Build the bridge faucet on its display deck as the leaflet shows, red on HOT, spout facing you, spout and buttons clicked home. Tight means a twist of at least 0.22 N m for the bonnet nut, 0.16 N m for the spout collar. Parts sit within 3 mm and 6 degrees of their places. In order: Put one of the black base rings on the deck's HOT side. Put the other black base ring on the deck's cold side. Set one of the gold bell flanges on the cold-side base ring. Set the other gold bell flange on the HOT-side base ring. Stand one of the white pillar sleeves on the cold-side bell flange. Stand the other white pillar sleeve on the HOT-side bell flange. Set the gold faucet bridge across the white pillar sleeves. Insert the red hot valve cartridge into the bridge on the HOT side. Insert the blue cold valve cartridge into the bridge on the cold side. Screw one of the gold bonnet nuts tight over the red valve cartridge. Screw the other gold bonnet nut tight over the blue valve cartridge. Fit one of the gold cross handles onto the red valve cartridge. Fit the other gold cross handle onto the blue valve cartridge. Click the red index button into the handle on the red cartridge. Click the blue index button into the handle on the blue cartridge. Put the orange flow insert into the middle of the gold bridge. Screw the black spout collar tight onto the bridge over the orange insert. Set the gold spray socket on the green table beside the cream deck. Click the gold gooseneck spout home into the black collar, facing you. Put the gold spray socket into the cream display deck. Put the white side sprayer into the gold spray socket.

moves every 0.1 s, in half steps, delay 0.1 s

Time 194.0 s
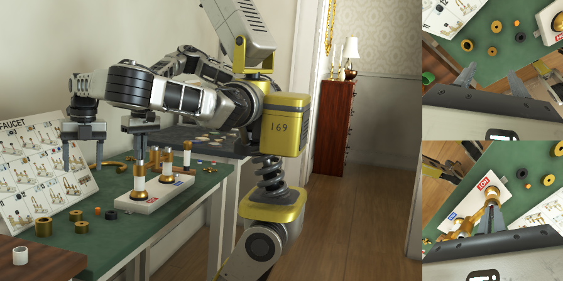C511 R448580582500600500424500435007e477505645 L419577530499600500592501539070e458516470

R500504500
R500502500
hold
hold
R500502500500500500517
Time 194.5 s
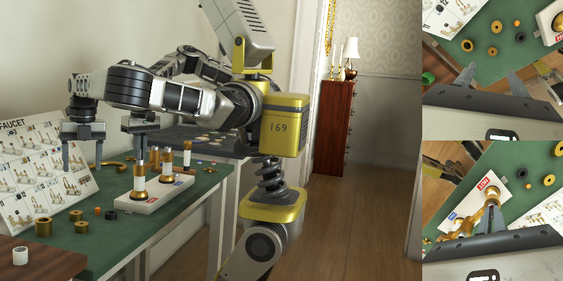C511 R448580582500600500424500435007e477505645 L419577530499600500592501539070e458516470

hold
hold
hold
R500492500500502500500
R500476500500504500500
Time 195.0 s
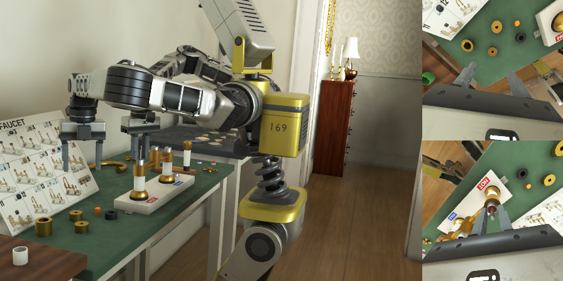C511 R448581582500600500424500435024e477505645 L419577530499600500592501539070e458516470

R499448507500508500500e515468507
R502420517500516500500
R502422545500524500500
R505454583500532500500
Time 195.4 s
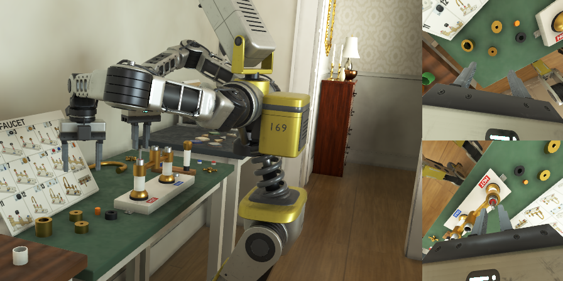C511 R448568585500600500418500443024e482497649 L419577530500600500592500539070e458516470

R503494611500534500500
R504524619500532500500
R506540617500532497500e544514582
R507544616501530498500e548516577
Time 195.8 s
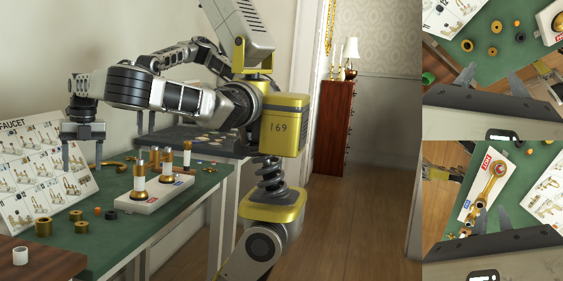C511 R449568608500600500407500464024e491498668 L419577530500600500592500539070e458516470

R504544616500530500500e549520570
R504546616500530500500
R506544617500530500500
R506544617500530500500
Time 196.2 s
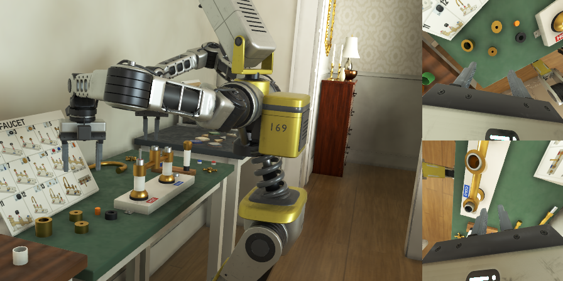C511 R451577634500600499401500486024e503503683 L419577530500600500592500539070e458516470

R504544616503530500500
R504544616503530500500e548524539
R504544616500530500500
R504542616500530500500e544544535
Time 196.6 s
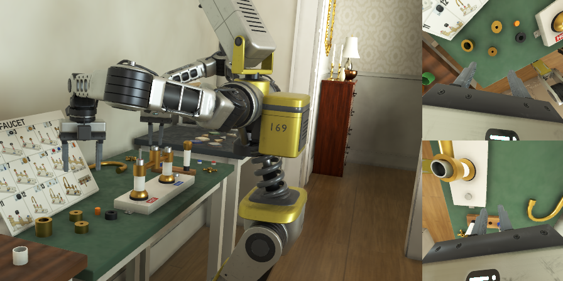C511 R452587659500600500400500509024e513510693 L419577530499600500592500539070e458516470

R507542613500528500500e542546531
R505542609502528501500
R502536587503522500500
R503530551501514498500
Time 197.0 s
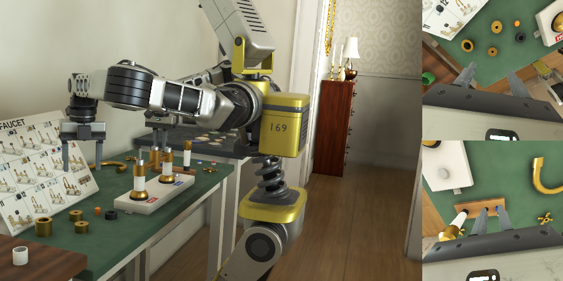C511 R453596683500600500405500530024e520518698 L419577530499600500592501539070e458516470

R501520521500506500500
R499510507
hold
hold
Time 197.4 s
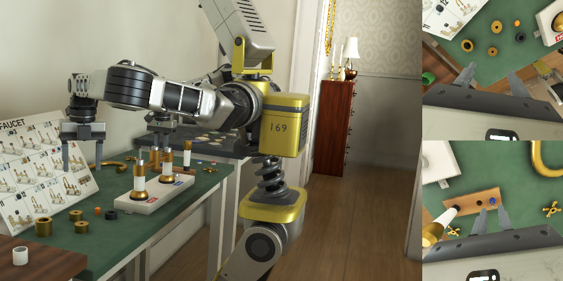C511 R453600688500600500406500534024e520520698 L419577530499600500592501539070e458516470

hold
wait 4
R501510498500500500506
R501522498
R501538498
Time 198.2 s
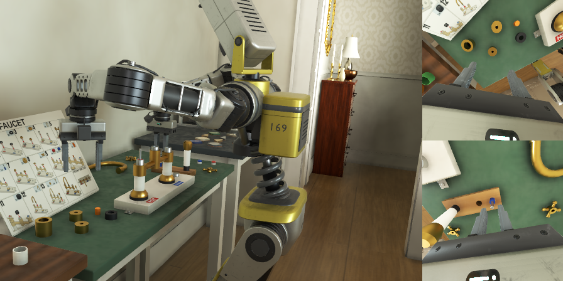C511 R453601687500600500406500534030e520521698 L419577530499600500592501539070e458516470

R500544500
R500538500e494524501
R499526502e499522502
hold
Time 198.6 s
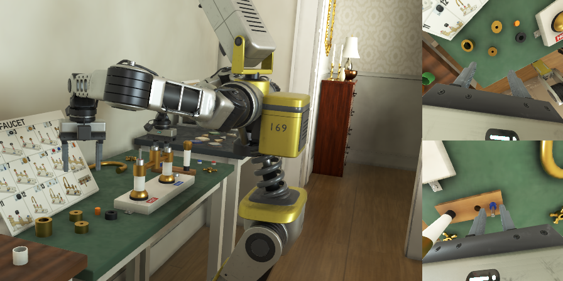C511 R453609687500600500406500534030e518525698 L419577530499600500592501539070e458516470

R500504500
hold
hold
R500500500500500500470
hold
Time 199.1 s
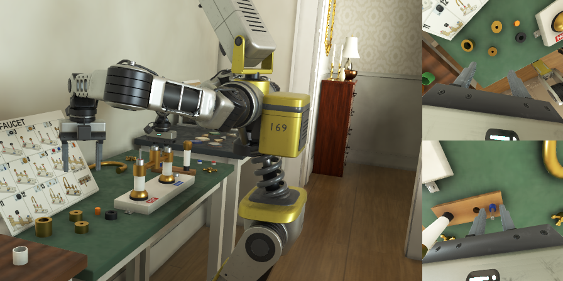C511 R453610687500600500406500534030e518526698 L419577530499600500592501539070e458516470

hold
hold
R500496500
R500484500
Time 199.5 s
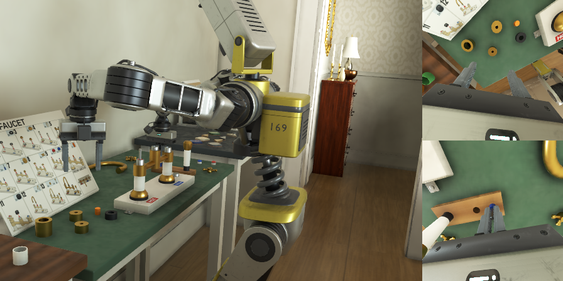C511 R453610688500600500406500534007e518525698 L419577530499600500592501539070e458516470

R502470494
R507454469
R511440442
R516434420
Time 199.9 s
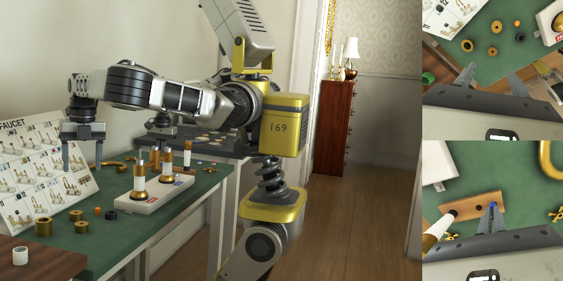C511 R454603683500600500406500534007e521521698 L419577530500600500592501539070e458516470

R520432411
R520432408
R518432407e486460486
R520432405
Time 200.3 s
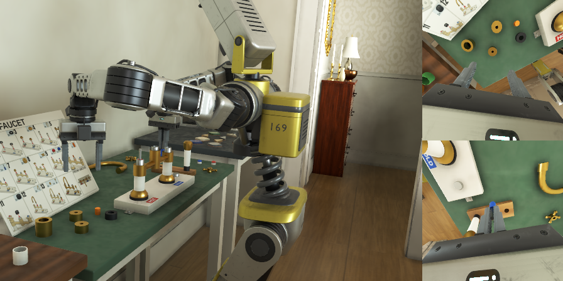C511 R458588664500600500406500534007e520514697 L419577530500600500592501539070e458516470

R520432405
R518432407
R518434407
R519438413
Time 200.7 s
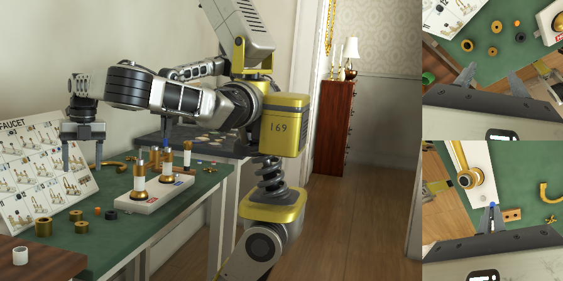C511 R462573644500600500406500534007e514505691 L419577530500600500592501539070e458516470

R517448421e472456465
R511480448
R506510474
R501516493
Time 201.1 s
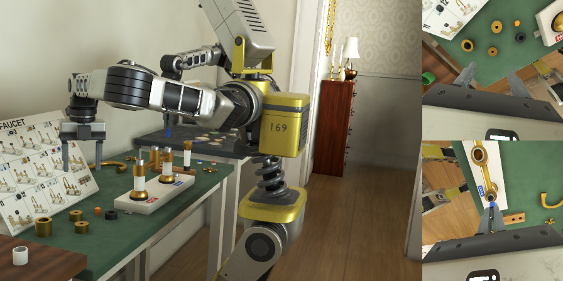C511 R465565629500600500406500534007e509500686 L419577530499600500592501539070e458516470

hold
hold
hold
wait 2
R500502503
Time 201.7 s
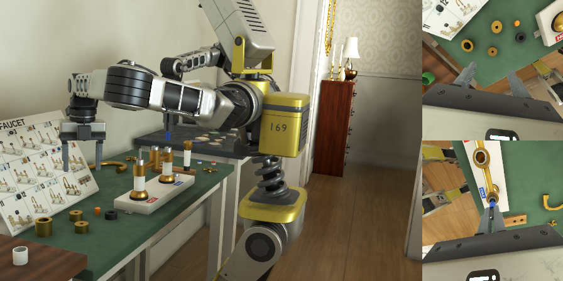C511 R465567629500600500406500534007e508500686 L419577530499600500592501539070e458516470

hold
hold
hold
R500514500
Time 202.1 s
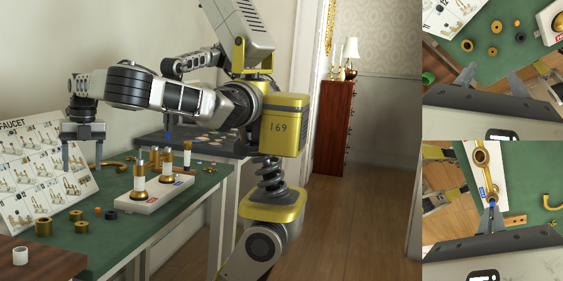C511 R465567629500600500406500534007e509500686 L419577530499600500592501539070e458516470

R500530500
R500534500
R501528498
R501522498
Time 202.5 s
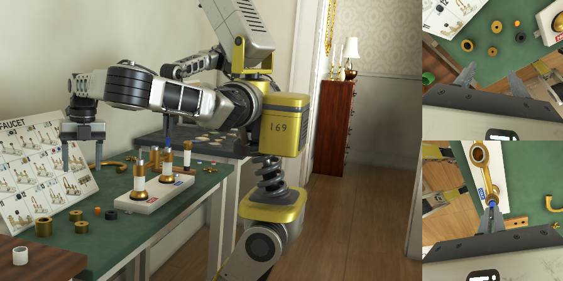C511 R465573629500600500406500534007e507503686 L419577530499600500592501539070e458516470

R500518500
R500514500
hold
hold
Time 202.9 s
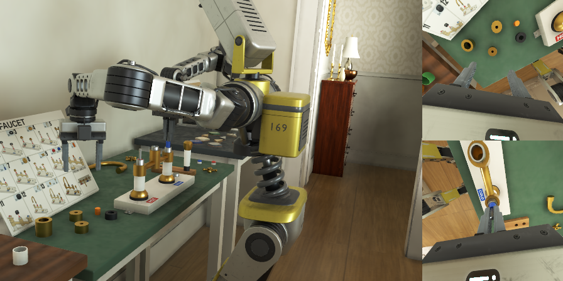C511 R465575629500600500406500534007e506504686 L419577530499600500592501539070e458516470

R500516500
R500524500
R500532500
R500536500
R500534500
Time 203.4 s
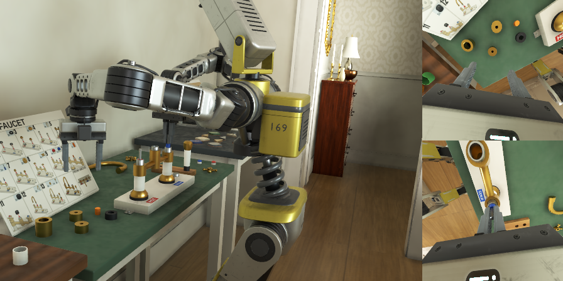C511 R465578629500600500406500534007e505506686 L419577530499600500592501539070e458516470

R500530500
R500522500
R502520501
R502514501
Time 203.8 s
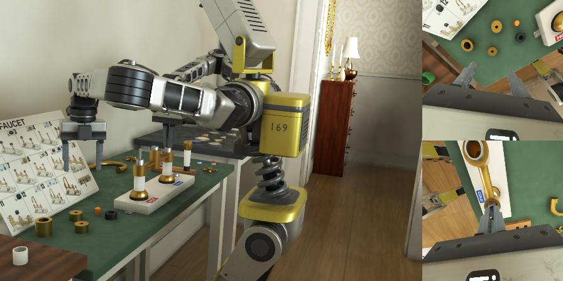C511 R465580629499600500406499534007e505507687 L419577530499600500592501539070e458516470

R500506500
R500504500
hold
hold
R500500500
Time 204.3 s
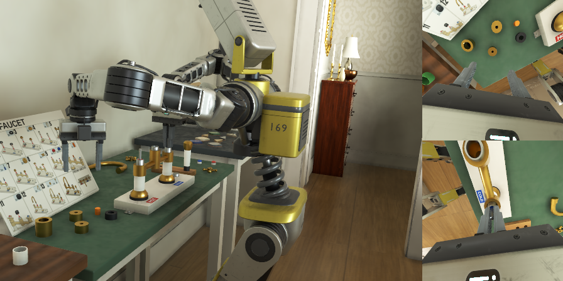C511 R465580629500600500406500534007e505507687 L419577530499600500592501539070e458516470

hold
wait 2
R500502500500500500517 L500518500500492500488
R500500500 L500540500500482500500
R500486500500504500500 L500574500500466500500
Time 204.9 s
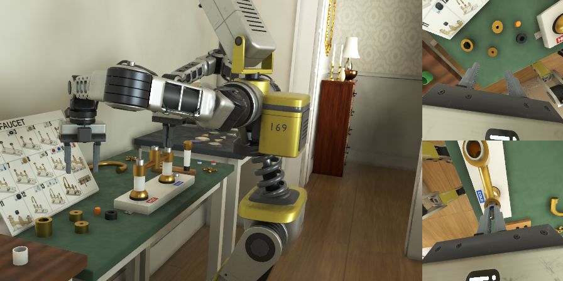C511 R465580629500600500406500534024e505507687 L419581530500600500590500545058e458517470

R499464504497512500500 L500600500500452500500e486536504
R497440523495528503500 L500614500500446500500e481538511
R494432546491546505500 L500610500502450501500e483538512
R491456572488560508500 L499582502502464501500e486534512
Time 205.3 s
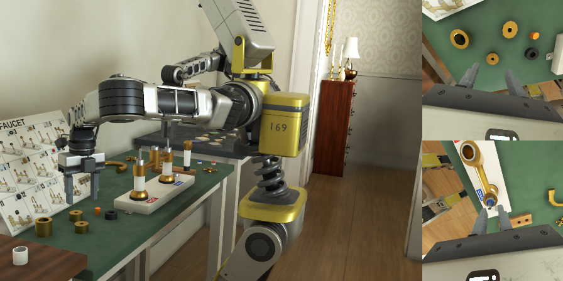C511 R465569634497600496415499552024e513504690 L419604530500600500567500574058e454524472

R487488592487566510500 L499552502500480500500e492524504
R486508604490568512500 L500524500e495510506
R486512607492568514500e577538531
R485512608493568515500e572534525 Le503502497
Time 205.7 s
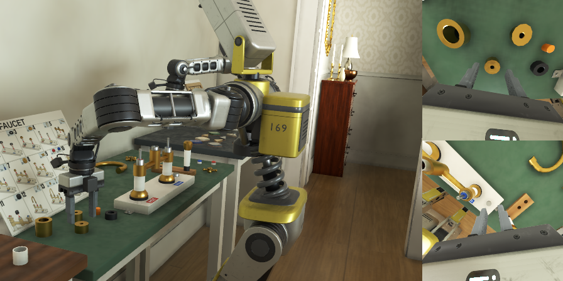C511 R462569655485599492451499587024e531511699 L419611530500600500561500580058e452527474

R483510610496568515500e560528518 L500498500
R486514610497568516500e552530511 L501504498500500500500
R485512611497568516500
R487512612500568516500 L500500500
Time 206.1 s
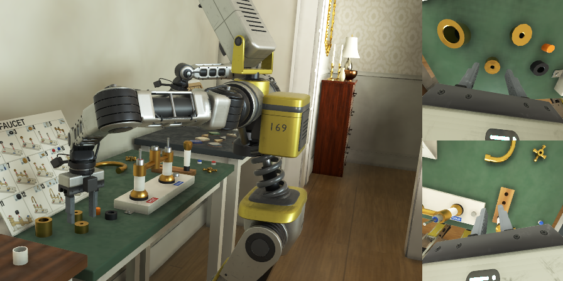C511 R459571679471596500501500600024e543517702 L419611530500600500561500579058e453527473

R487514612505568517500
R489512609506566515500
R491510601506560515500
R492514571505544509500
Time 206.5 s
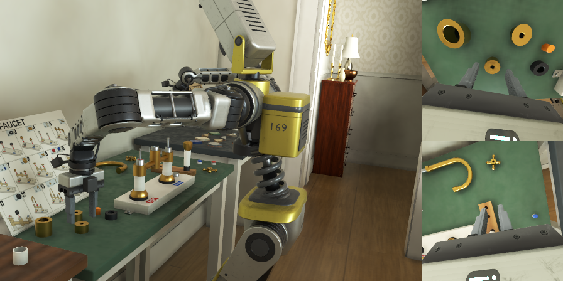C511 R457574703465592519548500588024e547520702 L419611530500600500561500579058e453527473

R496518537503524505500
R497512513502510501500
hold
R500500500
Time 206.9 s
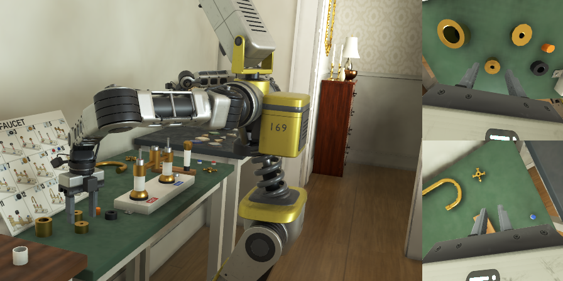C511 R456576708466591524558500582024e546521702 L419611530500600500561500579058e453527473

hold
L500502500
L500516500
L501530498
L501534498
L500530500
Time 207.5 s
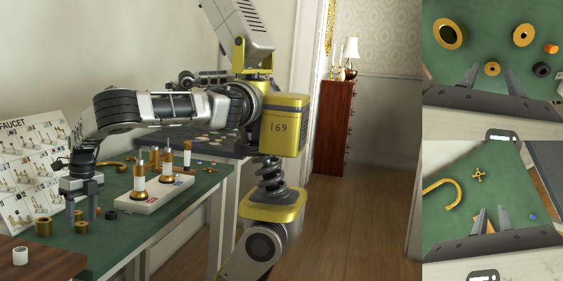C511 R456576708466591524557500582024e546521702 L419615530500600500561500579058e452529474

L500518500
hold
hold
hold
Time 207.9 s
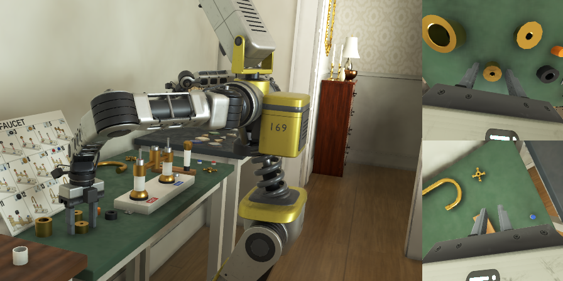C511 R456576708466591524557500582024e546521702 L419619530500600500561500579058e451530475

L500500500500500500460
L500500500500500500460
L500500500500500500460
L500500500500500500490
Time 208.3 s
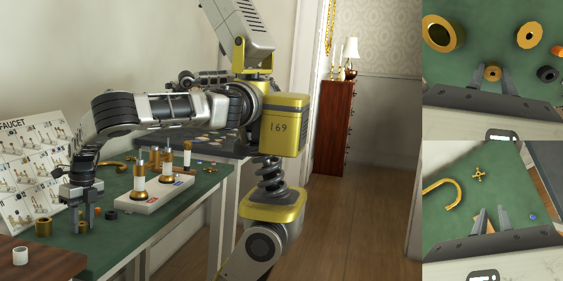C511 R456576708466591524557500582024e546521702 L419618530500600500561500579036e451530475

L500490500500496500490
L500474500500492500490
L501444506500482500500
L507410513500470500500
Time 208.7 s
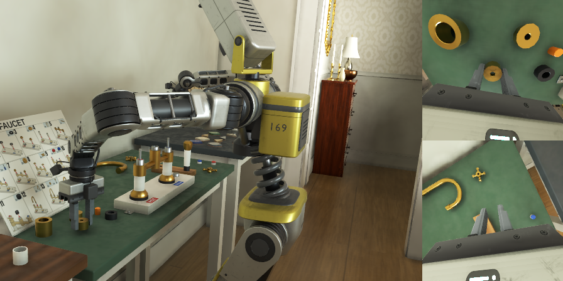C511 R456576708466591524557500582024e546521702 L419612530500600500555500584036e452528473

L518392532500458500500e508466493
L531394554500450500500e494460511
L541408574500444500500e479458529
L551422587498440499500
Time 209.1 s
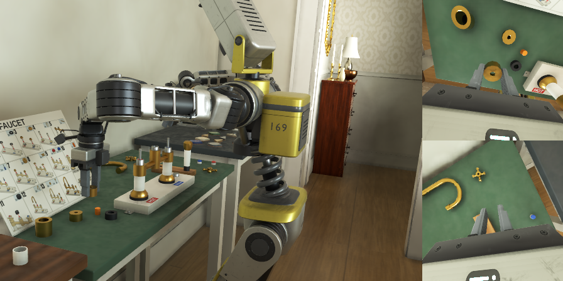C511 R456577708466591524557500582024e546521702 L425590541499600500522500598036e452520475

L554430595498438499500
L558434598501438498500
L558434598501438498500e468446582
L556436596500438500500e474440590
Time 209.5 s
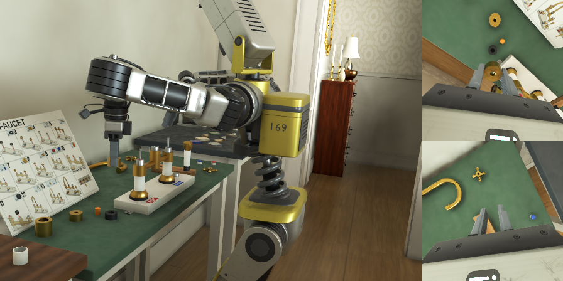C511 R456576708466591524557500582024e546521702 L437575562500600500477500597036e444510491

Re501494498 L553436597500440500500e482442593
L553438594501442498500e491446591
L544460574503452500500e498458573
L525496543502472501500
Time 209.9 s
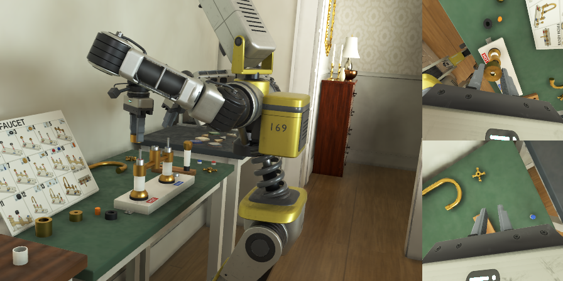C511 R456576708466591524557500582024e546520702 L449563581500600500440500580036e441499510

L509516518501488498500
L503512505501496498500
hold
L500500500
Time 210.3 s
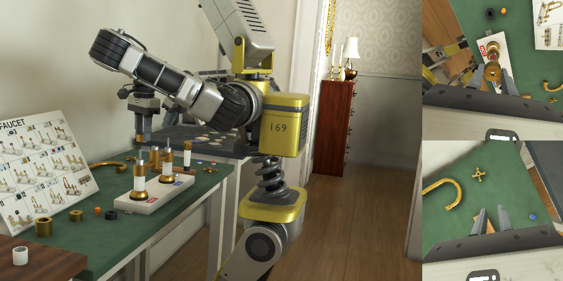C511 R456576708466591524557500582024e546520702 L450566583500600500435500576036e441499513

hold
hold
L495514496
L492530494
L494536495
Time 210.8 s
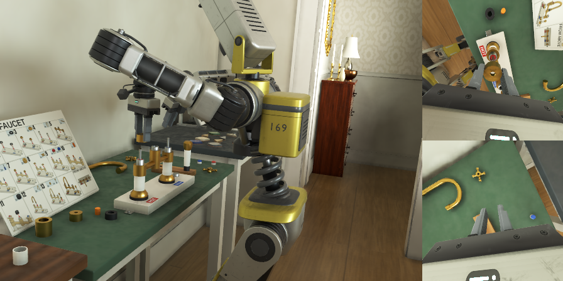C511 R456576708466591524557500582024e546520702 L449568583500600500436500576036e440500512

L497534497
L500534497
L500532500
L500532500
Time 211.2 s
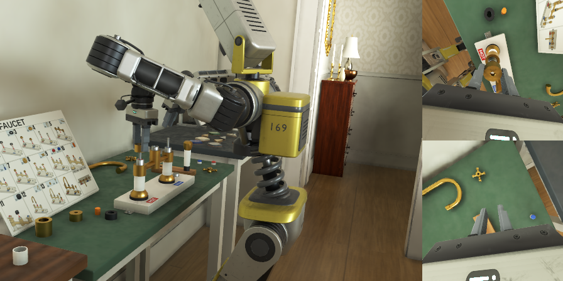C511 R456576708466591524557500582024e546520702 L449575582500600500436500576036e439504513

L500532500
L500528500
L500520500500506500500
L500512500500534500500
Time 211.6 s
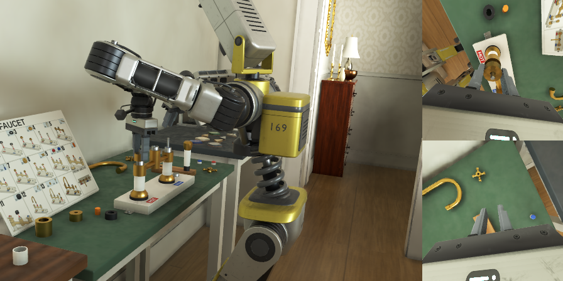C511 R456576708466591524557500582024e546520702 L449582582500600500436500577036e437507514

L498504499500566500500
L498504499500592500500e498508499
L498504499500608500500
L498504499500616500500
